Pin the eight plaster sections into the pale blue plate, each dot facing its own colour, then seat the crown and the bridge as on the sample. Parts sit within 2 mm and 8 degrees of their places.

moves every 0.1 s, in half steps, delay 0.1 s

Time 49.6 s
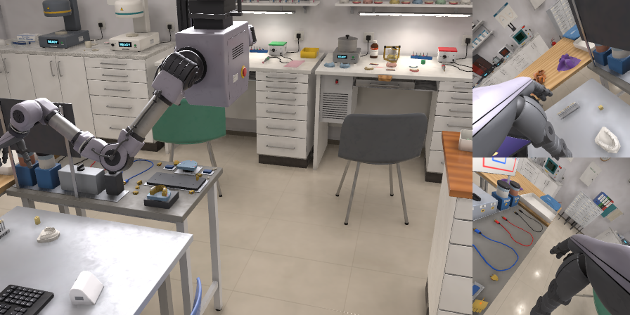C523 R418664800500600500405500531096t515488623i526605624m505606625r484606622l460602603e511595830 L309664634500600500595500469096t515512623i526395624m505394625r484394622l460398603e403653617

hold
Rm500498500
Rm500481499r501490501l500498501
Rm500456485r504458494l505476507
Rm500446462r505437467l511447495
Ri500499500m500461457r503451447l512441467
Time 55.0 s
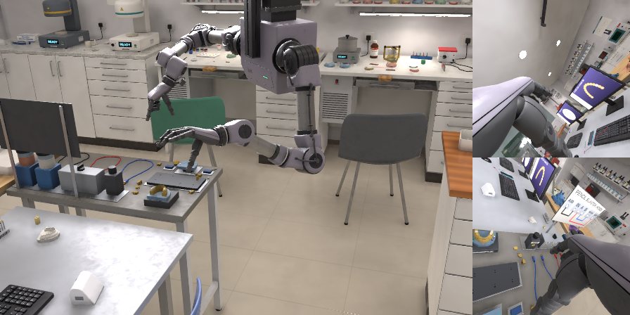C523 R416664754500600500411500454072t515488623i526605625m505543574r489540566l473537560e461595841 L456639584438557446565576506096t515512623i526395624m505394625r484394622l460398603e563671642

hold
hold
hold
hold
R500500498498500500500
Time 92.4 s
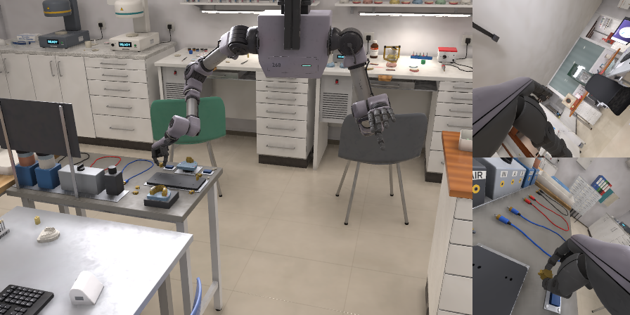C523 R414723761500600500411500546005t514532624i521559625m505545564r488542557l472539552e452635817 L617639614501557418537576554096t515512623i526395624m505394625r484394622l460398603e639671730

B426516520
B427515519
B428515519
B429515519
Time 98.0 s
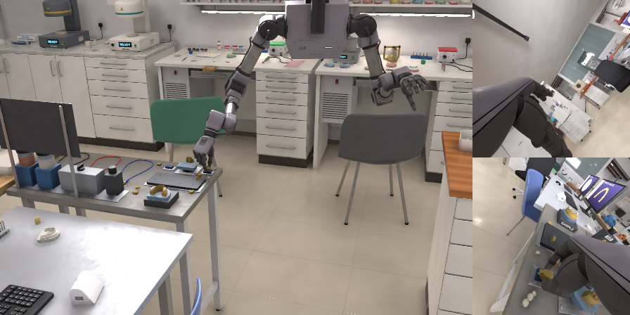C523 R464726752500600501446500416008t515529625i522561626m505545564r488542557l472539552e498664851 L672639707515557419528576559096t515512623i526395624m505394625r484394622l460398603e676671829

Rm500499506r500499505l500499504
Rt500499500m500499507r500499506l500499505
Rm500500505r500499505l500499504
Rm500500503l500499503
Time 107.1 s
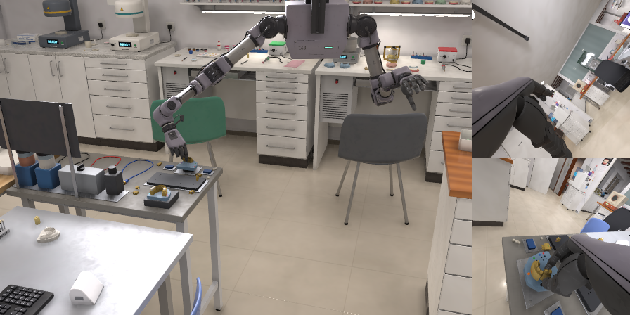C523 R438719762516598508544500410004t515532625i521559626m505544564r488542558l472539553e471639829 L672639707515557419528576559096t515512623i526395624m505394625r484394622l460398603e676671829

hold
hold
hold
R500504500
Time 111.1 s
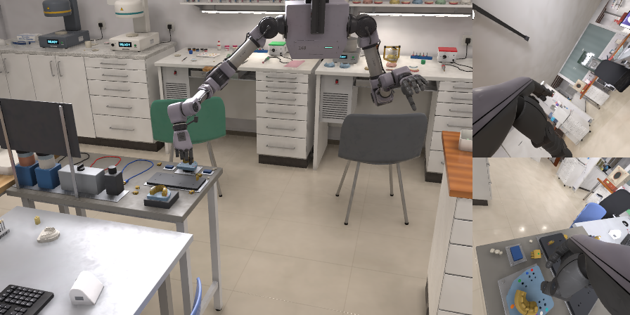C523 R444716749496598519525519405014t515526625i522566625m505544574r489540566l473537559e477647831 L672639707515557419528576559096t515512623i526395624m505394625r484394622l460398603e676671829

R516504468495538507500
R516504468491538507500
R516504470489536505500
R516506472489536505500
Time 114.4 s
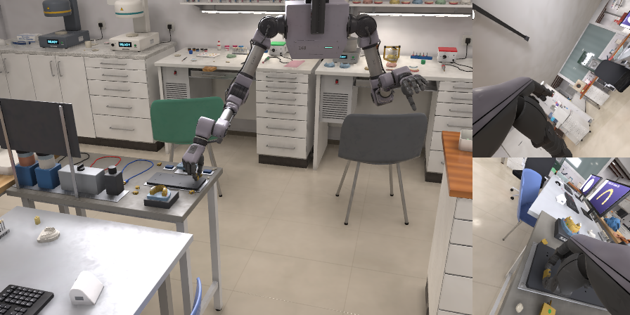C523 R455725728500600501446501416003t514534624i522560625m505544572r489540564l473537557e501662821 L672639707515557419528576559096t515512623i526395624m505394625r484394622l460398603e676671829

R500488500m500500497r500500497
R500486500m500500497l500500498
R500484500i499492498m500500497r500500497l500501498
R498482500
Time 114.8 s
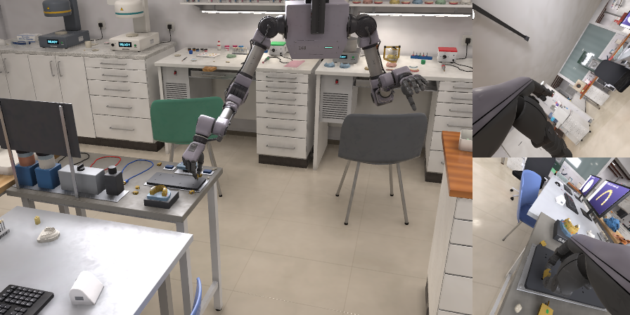C523 R455723728500600501446501416003t514534624i522561626m505544568r489540560l473537555e500662822 L672639707515557419528576559096t515512623i526395624m505394625r484394622l460398603e676671829

R500484500t502507498m500500497r500501498l500501499
R500490500
hold
Rm500501499r500501499l500501499
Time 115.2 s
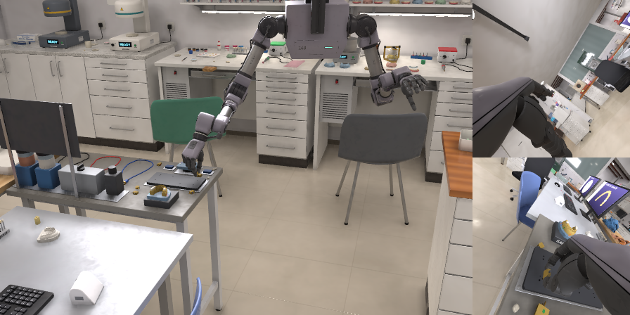C523 R455720728500600501446501416003t514534624i522560626m505544565r488541558l473539553e499662823 L672639707515557419528576559096t515512623i526395624m505394625r484394622l460398603e676671829

hold
R498496504500496500500
R493488511498490500500
R485484522498482500500
R480486532498472500500
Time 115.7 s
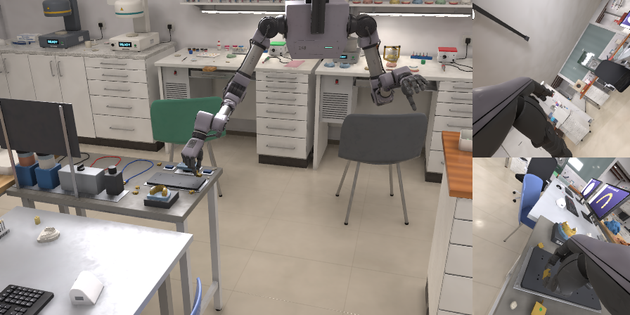C523 R454719729500600501449501414004t514534624i522560626m505545564r488542557l472540552e497662824 L672639707515557419528576559096t515512623i526395624m505394625r484394622l460398603e676671829

R479490536498464498500
R479492538498462498500
R477494537498460498500
R477494537498460500500
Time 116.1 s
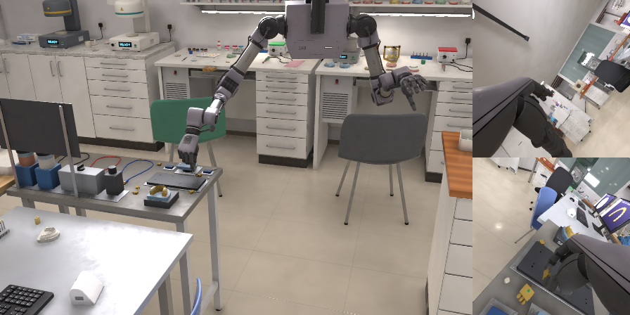C523 R450717737501600499473500404004t514534624i522560626m505545564r488542557l472540552e488657833 L672639707514557419528576559096t515512623i526395624m505394625r484394622l460398603e677670829

R480494534498462498500
R480494534498460498500
R480494534498460498500
R480494534498460498500
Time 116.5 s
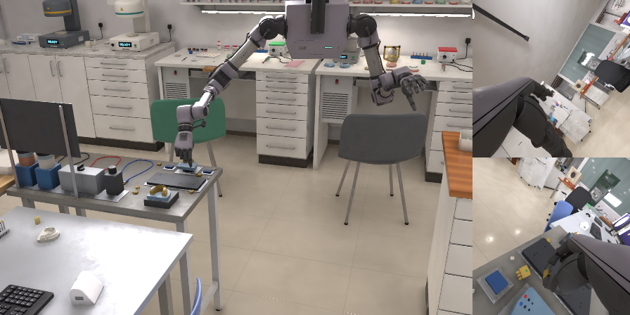C523 R446716743501600498500498400004t514534624i522560626m505545564r488542557l472540552e478649839 L672639707514557419528576559096t515512623i526395624m505394625r484394622l460398603e677671829

R480496534498460498500
R480494534498462498500
R479494536498462498500
R479494536498462500500
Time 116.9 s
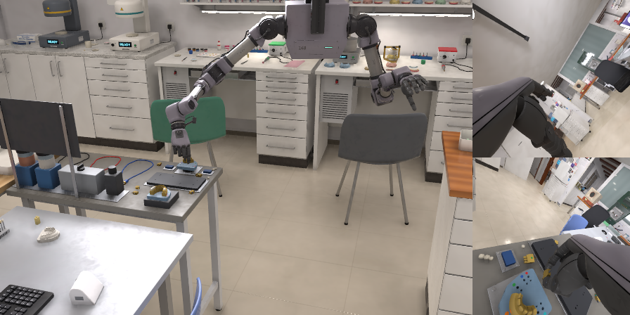C523 R442715750502600498525497403004t514534624i522560626m505545564r488542557l472540552e471642840 L672639707514557419528576559096t515512623i526395624m505394625r484394622l460398603e677671829

R479494536500462500500
R477496535500464498500
R480502532500470498500
R487508525500476500500
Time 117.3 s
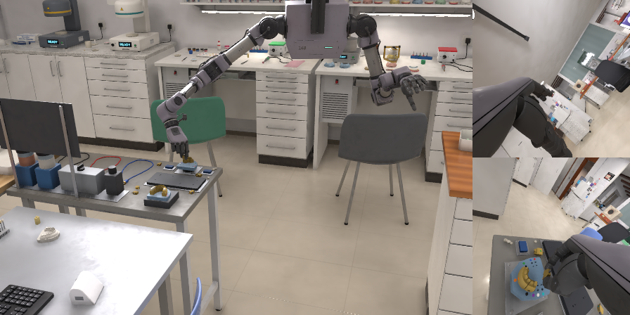C523 R437714758504600497551496414004t514534624i522560626m505545564r488542557l472540552e469638837 L672639707515557419528576559096t515512623i526395624m505394625r484394622l460398603e676671829

R492516517500484500500
R497522508t503506499i499492497
R500520502
hold
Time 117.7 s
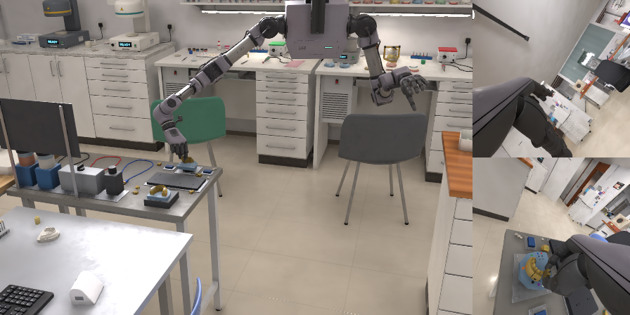C523 R436717761504600497559495420004t515533625i522560625m505545564r488542557l472540552e470638831 L672639707515557419528576559096t515512623i526395624m505394625r484394622l460398603e676671829

Rt501508498
hold
hold
R502502500504498502500
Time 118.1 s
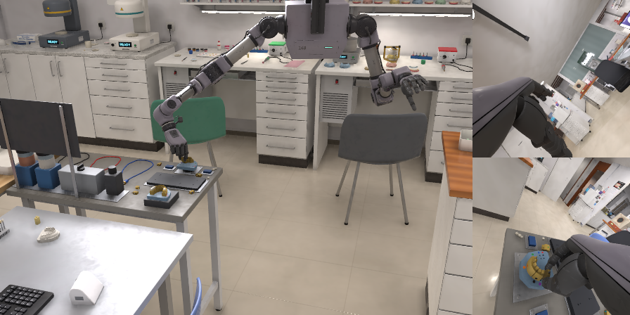C523 R436718761504600498559496419004t515533625i522559625m505545564r488542557l472540552e470639830 L672639707515557419528576559096t515512623i526395624m505394625r484394622l460398603e676671829

R504504500505496505500
R504508499
R502508500
hold
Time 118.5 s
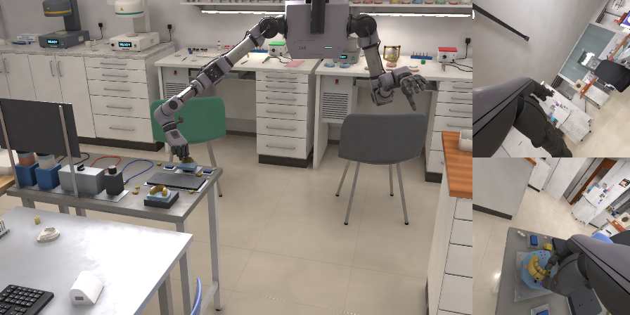C523 R436719761502600500561499421004t515533625i522559625m505545564r488542557l472540552e471639830 L672639707515557419528576559096t515512623i526395624m505394625r484394622l460398603e676671829

hold
hold
R500504500
R500506500
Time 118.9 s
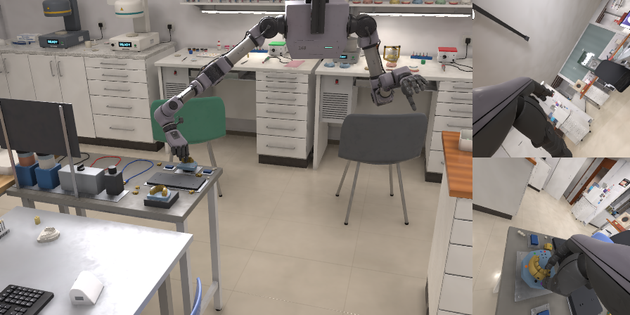C523 R436719761502600500561499420004t515533625i522559625m505545564r488542557l472540552e471640830 L672639707515557419528576559096t515512623i526395624m505394625r484394622l460398603e676671829

R500506500
R500506500
R500506500
R500506500
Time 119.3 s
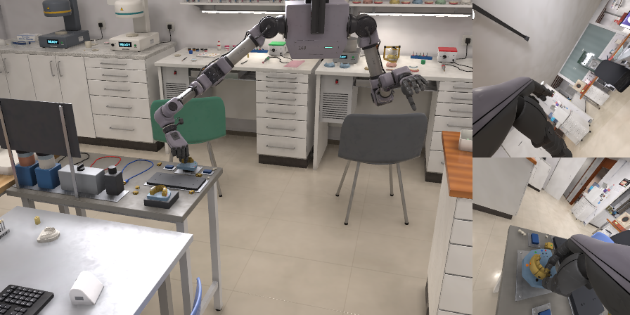C523 R436721761502600500561499421004t515533625i522559625m505545564r488542557l472540552e472640829 L672639707515557419528576559096t515512623i526395624m505394625r484394622l460398603e676671829

R500504500
hold
hold
Rt501504499i500497499
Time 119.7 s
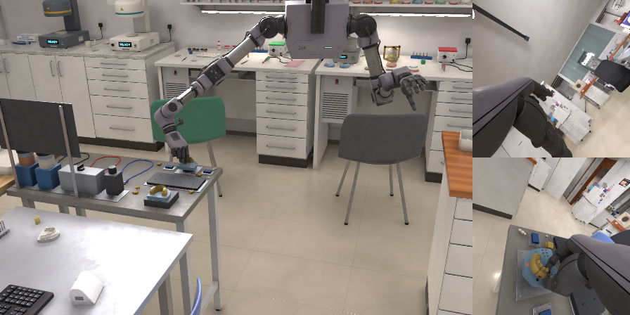C523 R436721761502600500561499420004t515533625i522560625m505545564r488542557l472540552e472640828 L672639707515557419528576559096t515512623i526395624m505394625r484394622l460398603e676671829

Rt500499500i500499500
Ri500501500
Rt500499500
Rt500499500i500501500
Rt500498500i500501500
Rt500495500i500504500
Rt500494500
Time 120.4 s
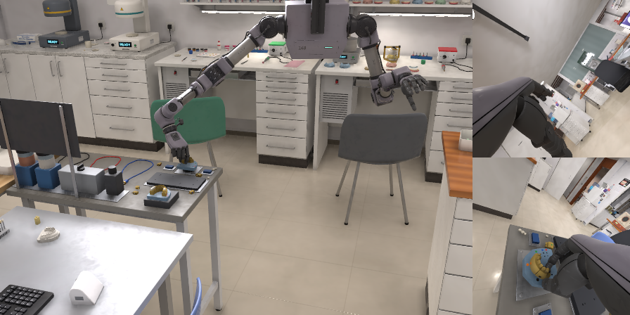C523 R436721761502600500561499420007t515531625i522562626m505545564r488542557l472540552e472640828 L672639707515557419528576559096t515512623i526395624m505394625r484394622l460398603e676671829

Rt500494500i500502500
Rt500498500m500499504r500499504l500499503
Rt500501500m500499507r500499505l500499504
Ri500501500m500499507r500499506l500499505
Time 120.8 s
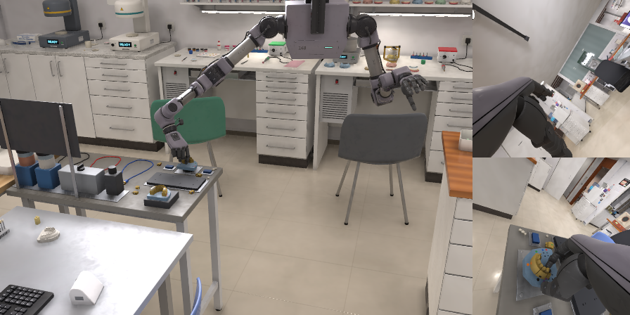C523 R436721761502600500561499420014t514525625i522565626m505544566r488541558l473539553e472640828 L672639707515557419528576559096t515512623i526395624m505394625r484394622l460398603e676671829

Rm500500505r500499505l500499504
hold
Rm500500502
R500492500r500500501l500500501
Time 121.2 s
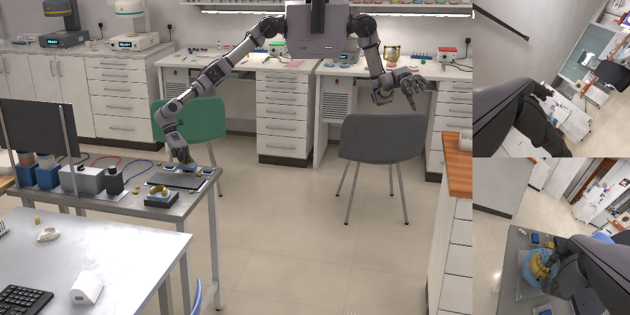C523 R436721761502600500561499420013t515527625i522566626m505543573r489540565l473538559e472640828 L672639707515557419528576559096t515512623i526395624m505394625r484394622l460398603e676671829

R500480500
R500470500
R498464500
R500470500
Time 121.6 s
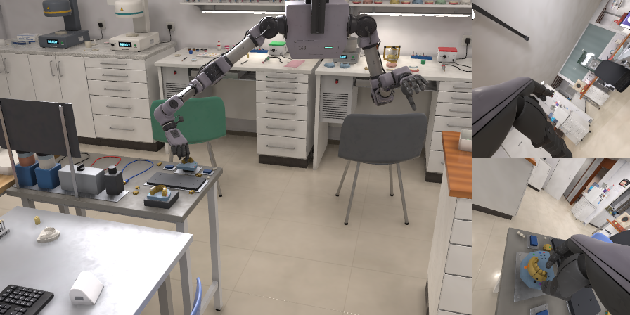C523 R436718761502600500561499420013t515527625i522566626m505543574r489540566l473538560e470639831 L672639707514557419528576559096t515512623i526395624m505394625r484394622l460398603e676671829

R500482500
hold
hold
hold
B504499500
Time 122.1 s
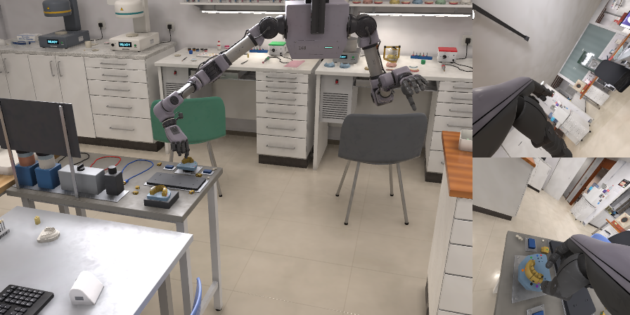C523 R436714761502600500561499420013t515527625i522566626m505543574r489540566l473538560e468637834 L672639707515557419528576559096t515512623i526395624m505394625r484394622l460398603e676671829

B516495501
B529491501
B535489502
B529491501
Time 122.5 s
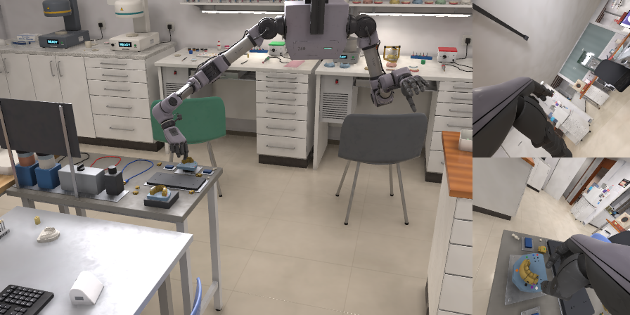C523 R435714755502600500561499421013t515527625i522566626m505543574r489540566l473538560e466637828 L671639702515557419528576559096t515512623i526395624m505394625r484394622l460398603e675671824

hold
hold
hold
hold
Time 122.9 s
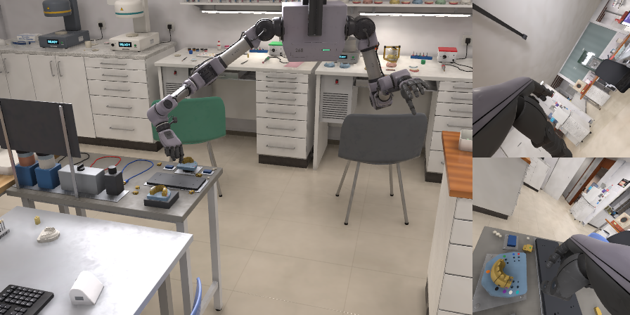C523 R432714747502600500561499421013t515527625i522566626m505543574r489540566l473538560e464637820 L668639694515557419528576559096t515512623i526395624m505394625r484394622l460398603e672671816

hold
hold
hold
hold
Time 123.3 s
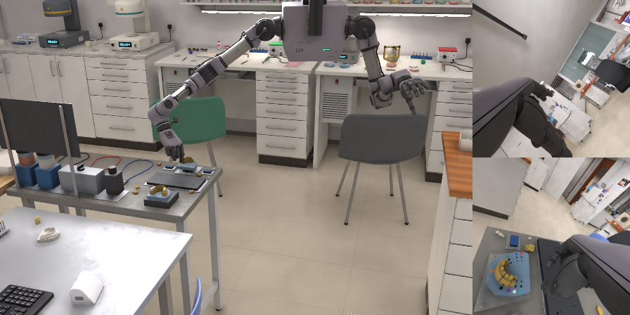C523 R432714748502600500561499421013t515527625i522566626m505543574r489540566l473538560e464637821 L668639695515557419528576559096t515512623i526395624m505394625r484394622l460398603e672671817

R515500494502498498500t500498500i500502500
R534502488506496497500t500496500i500504500
R557514479513492494500
R572526473517490490500
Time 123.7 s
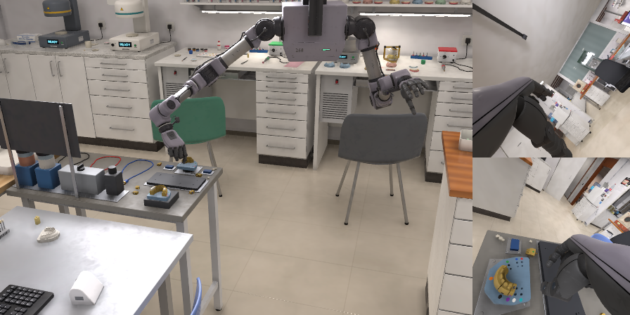C523 R436714746503600503562500422017t514524625i522569626m505543574r489540566l473538560e465638821 L668639695515557419528576559096t515512623i526395624m505394625r484394622l460398603e672671817

R576532469520488488500
R570532472517488490500
R553532478513492492500
R534528488509496495500
